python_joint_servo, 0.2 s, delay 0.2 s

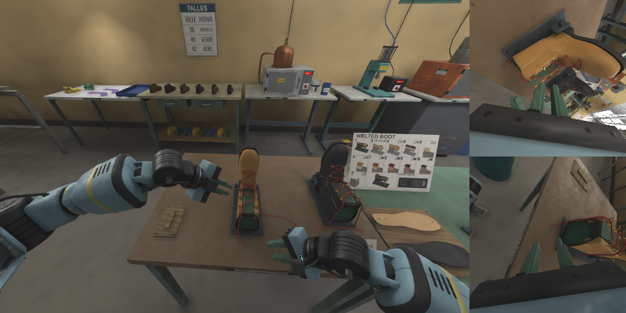R joints 46 51 -57 130 -129 54 -67, 372 -99 92, 29 61 -74, 63 46 63, 30. L joints 82 43 -69 114 -110 55 -60, 497 60 217, 34 -63 -70, 66 -38 65, 13. Torso joints 478. Base. Camera 150 7 614, 80 6 -60, 7 -100 0
right.servo_j([0.801, 0.891, -0.992, 2.262, -2.244, 0.949, -1.175])
right.gripper.move(0.030)
left.servo_j([1.427, 0.744, -1.212, 1.985, -1.913, 0.955, -1.055])
left.gripper.move(0.013)
torso.move(0.478)
base.move(0.000, 0.000, 0.000)

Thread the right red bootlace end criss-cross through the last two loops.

right.servo_j([1.089, 0.888, -1.111, 2.107, -2.074, 1.171, -1.755])
left.servo_j([1.126, 0.854, -1.073, 2.108, -2.164, 0.660, -0.616])
